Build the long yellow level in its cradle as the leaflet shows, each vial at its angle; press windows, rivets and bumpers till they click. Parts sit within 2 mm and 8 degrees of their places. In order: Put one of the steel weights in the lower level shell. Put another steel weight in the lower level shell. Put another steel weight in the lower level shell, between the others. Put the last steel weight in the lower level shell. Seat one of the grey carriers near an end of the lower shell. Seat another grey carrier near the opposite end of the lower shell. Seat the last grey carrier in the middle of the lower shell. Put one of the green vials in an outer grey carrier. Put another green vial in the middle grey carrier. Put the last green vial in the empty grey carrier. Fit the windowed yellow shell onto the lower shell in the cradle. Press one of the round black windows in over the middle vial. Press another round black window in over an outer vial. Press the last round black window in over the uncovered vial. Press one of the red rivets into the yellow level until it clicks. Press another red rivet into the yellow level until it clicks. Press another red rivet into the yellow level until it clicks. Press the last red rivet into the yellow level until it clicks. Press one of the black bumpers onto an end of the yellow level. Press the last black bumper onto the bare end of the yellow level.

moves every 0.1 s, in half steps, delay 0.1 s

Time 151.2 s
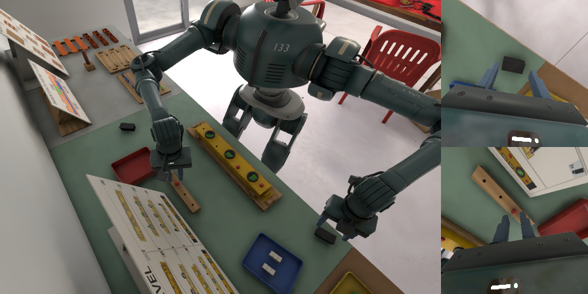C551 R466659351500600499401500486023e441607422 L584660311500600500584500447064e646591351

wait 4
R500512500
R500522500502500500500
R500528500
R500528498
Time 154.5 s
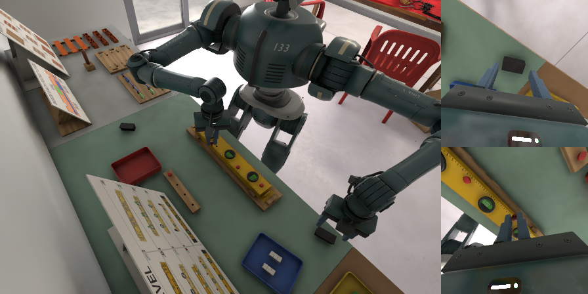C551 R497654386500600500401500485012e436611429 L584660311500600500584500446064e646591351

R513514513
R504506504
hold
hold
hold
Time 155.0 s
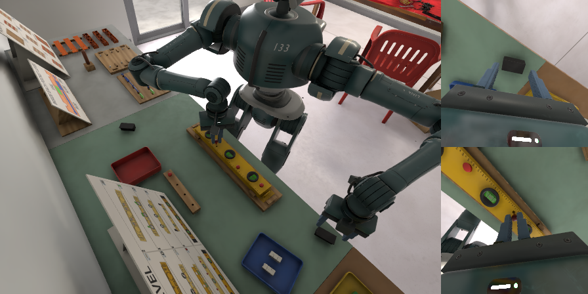C551 R498656388500600500401500485012e437612429 L584660311500600500584500446064e646591351

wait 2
R502506500
R504510498502500500500
R504512498
R502510500
R500512500
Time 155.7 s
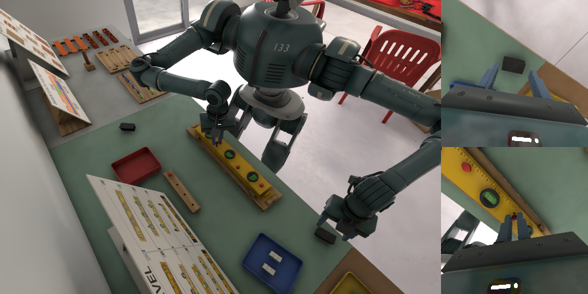C551 R499658388500600501401500485012e438613429 L584660311500600500584500446064e646591351

R500514500
R500514500
R500512500
R500512500
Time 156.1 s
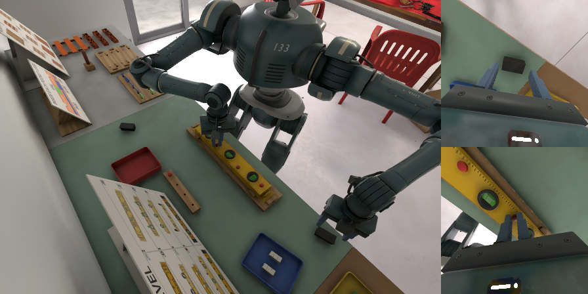C551 R499661388500600501401500485012e438615429 L584660311500600500584500446064e646591351

R500510500
R500510500
R500514500
R500516500
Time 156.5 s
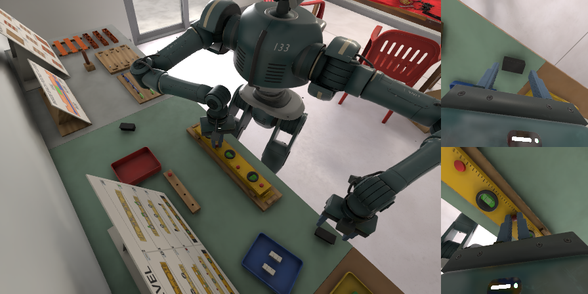C551 R499662388500600501401500485012e438615429 L584660311500600500584500446064e646591351

R500518500
hold
hold
R500510502
R500504502
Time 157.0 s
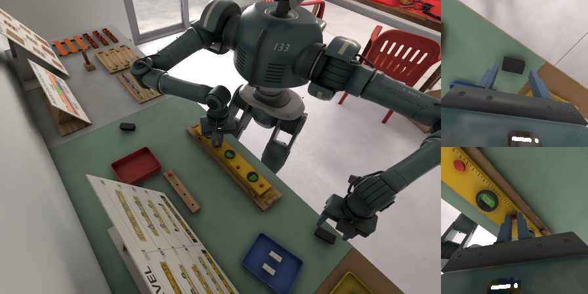C551 R499662388500600501401500485012e438615429 L584660311500600500584500446064e646591351

hold
hold
R500500500500500500500
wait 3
R500500500500500500510
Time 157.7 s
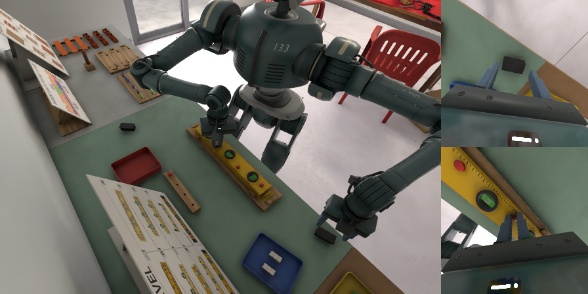C551 R499662388500600501401500485012e438615429 L584660311500600500584500446064e646591351

R500500500500500500506
hold
hold
hold
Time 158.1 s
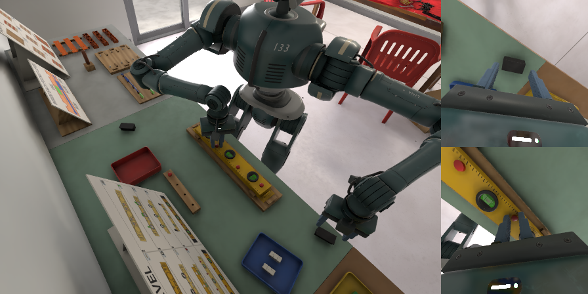C551 R499662388500600501401500485018e438615429 L584660311500600500584500446064e646591351

hold
R500492500
R500482502
R500470502
R494462498
R473462481500496500500
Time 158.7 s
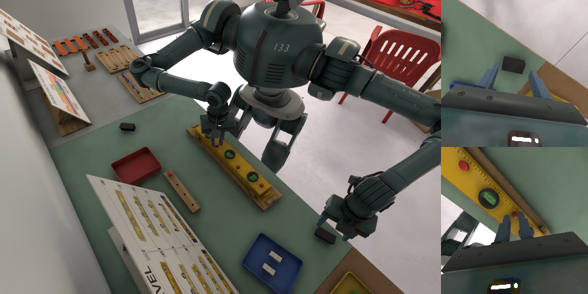C551 R499657388500600500401500485018e437612429 L584660311500600500584500446064e646591351

R446470461500490500505
R425488446500486500500
R409502435500484502500
R403512433500482502500
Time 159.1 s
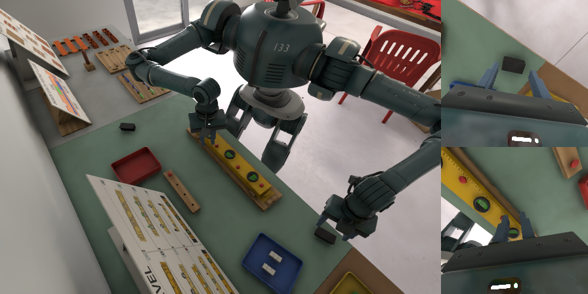C551 R486652379500600501403500477023e434608432 L584660311500600500584500446064e646591351

R407518433498482500500
R411522435498484500500
R419524444500486502500
R442524459498490502500
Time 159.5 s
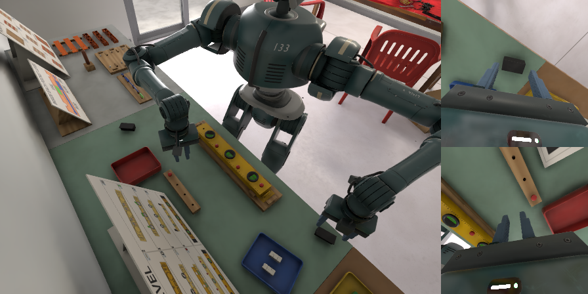C551 R465656365501600501406501465023e434607431 L584660311500600500584500446064e646591351

R467522474498494502500
R487516489
hold
hold
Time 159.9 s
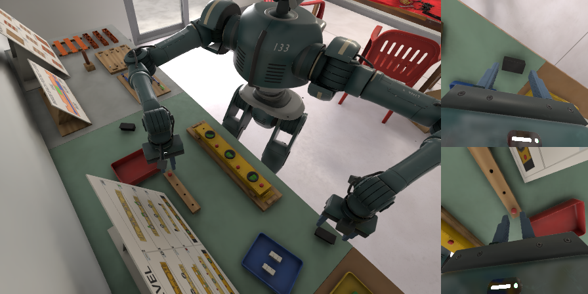C551 R459660360500600501408500461023e434607431 L584660311500600500584500446064e646591351

hold
hold
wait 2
R502508496500498498500
R502516494
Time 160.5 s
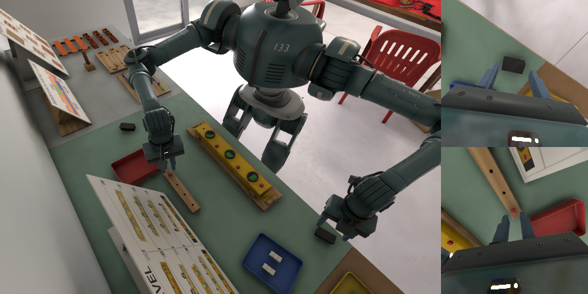C551 R459661360500600500408500461023e434608430 L584660311500600500584500446064e646591351

R502524496
R500526500
R500522500
R500516500
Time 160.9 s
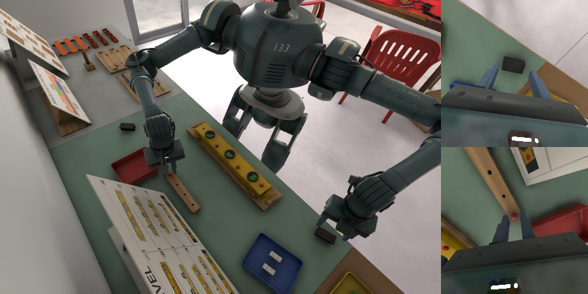C551 R459666360500600500408501460023e435610430 L584660311500600500584500446064e646591351

hold
R500502500
R500500500500500500483
hold
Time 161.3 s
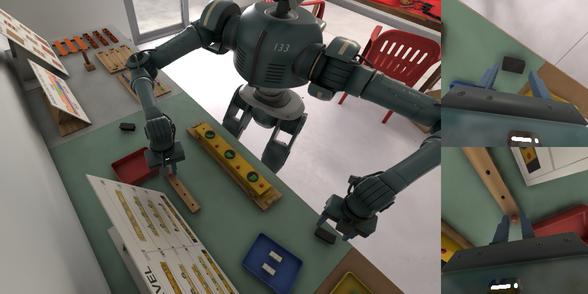C551 R459667360500600500408500460019e435611430 L584660311500600500584500446064e646591351

hold
hold
hold
hold
R500490500
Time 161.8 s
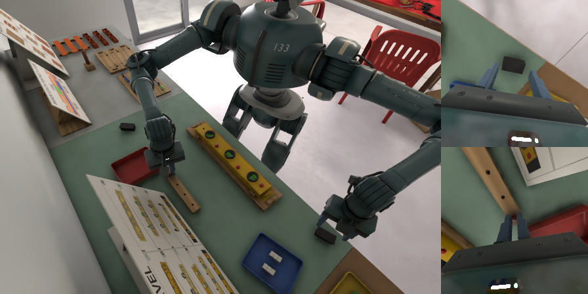C551 R459667360500600500408500460012e435611430 L584660311500600500584500446064e646591351

R500480500
R500468500
R502458504
R511452525
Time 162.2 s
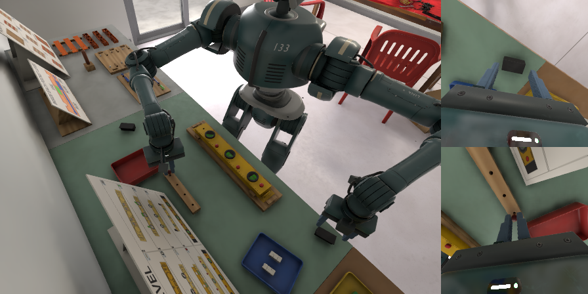C551 R459660360500600500408500460012e435608430 L584660311500600500584500446064e646591351

R524454547
R538466574
R547480593500500500500
R551492599
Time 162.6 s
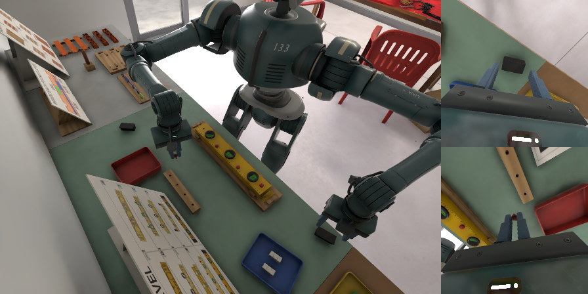C551 R467652375500600499408500460012e429606439 L584660311500600500584500446064e646591351

R553498601
R553502601
R553506599
R549510593
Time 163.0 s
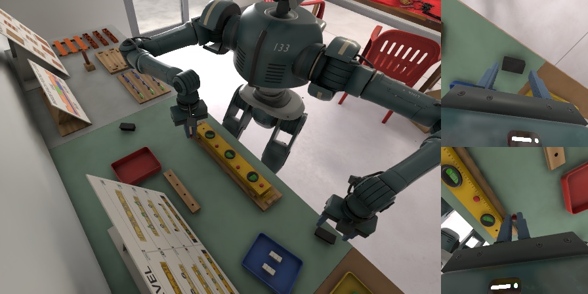C551 R479652396500600499408499460012e426608448 L584660311500600500584500446064e646591351

R544512582
R531518558
R518520531
R509514515
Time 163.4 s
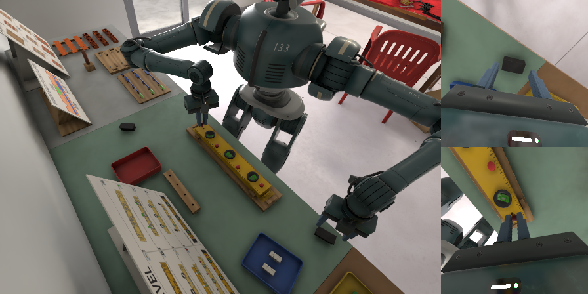C551 R486656410500600500408500460012e425611452 L584660311500600500584500446064e646591351

hold
hold
R500500500
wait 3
R502506500
R502512498
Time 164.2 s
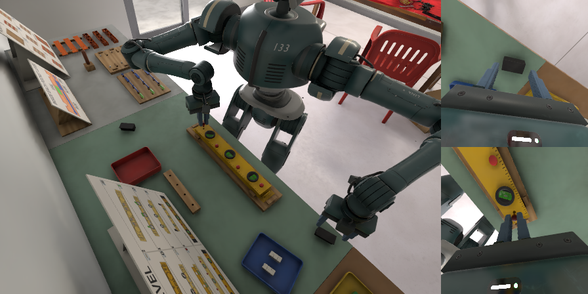C551 R486657410500600500408500460012e425611452 L584660311500600500584500446064e646591351

R502516498
R500520500
R500518500
R500514500
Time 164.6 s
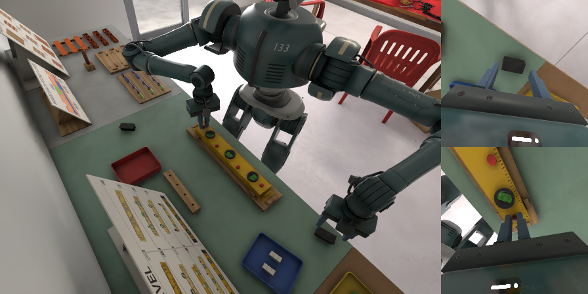C551 R486661410500600500408500460012e426613453 L584660311500600500584500446064e646591351

R500510500
R500510500
R500510500
R500514500
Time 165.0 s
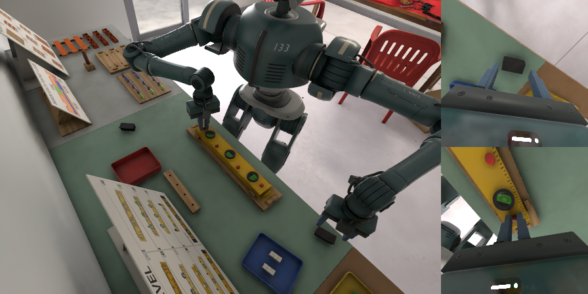C551 R486662410500600500408500460012e426614453 L584660311500600500584500446064e646591351

R500518500
R500518500
R500518500500502500500
R500516500
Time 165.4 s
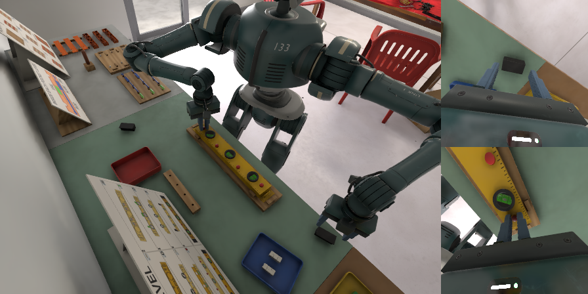C551 R487662410500600499408499460012e426614453 L584660311500600500584500446064e645591351

R500510500
R500502500
hold
R500500500
hold
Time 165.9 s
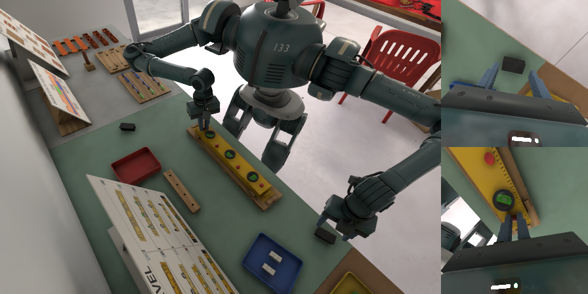C551 R487663410500600500408500461012e426614453 L584660311500600500584500446064e646591351

hold
L498510500
L496522502500500502500
L498534502
L500540500
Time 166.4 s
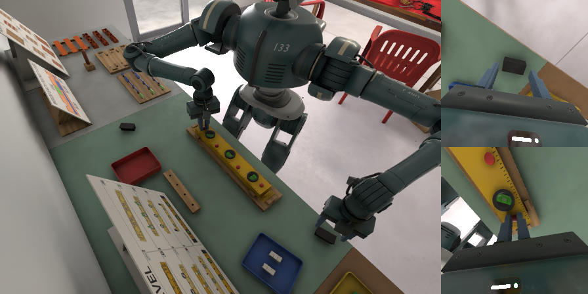C551 R487663410500600500408500461012e426614453 L584663311499600500584500446064e645591350

L500532500
L500520500
hold
L500502500
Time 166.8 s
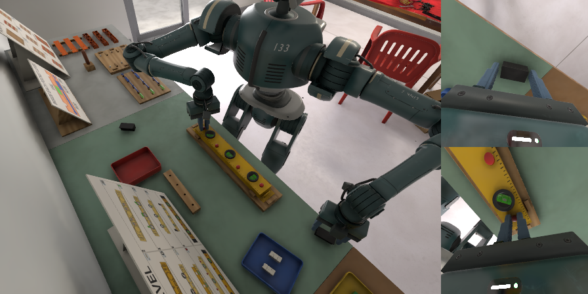C551 R487663410500600500408500461012e426614453 L584669311500600500584500446064e644591349

R500500500500500500510 L500500500498500500482
R500500500500500500507
hold
hold
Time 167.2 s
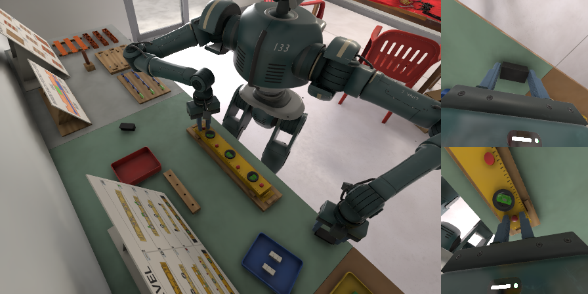C551 R487663410500600500408500461019e426614453 L584669311500600499584500446053e644591349

hold
hold
R500492500 L500492500500500500492
R500480502 L500480500
R500468502 L500466500
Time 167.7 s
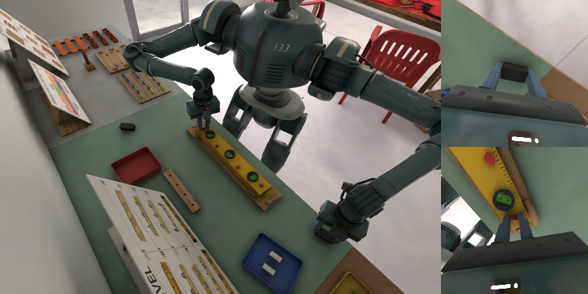C551 R487661410500600500408500461019e426613453 L584668311500600499584500446052e645591350

R494460502 L500458502502504500500
R466460502500506500500 L492456506500520500500
R432470506500512500540 L483460513500538500500
R403484509500516500540 L469466522500552498500
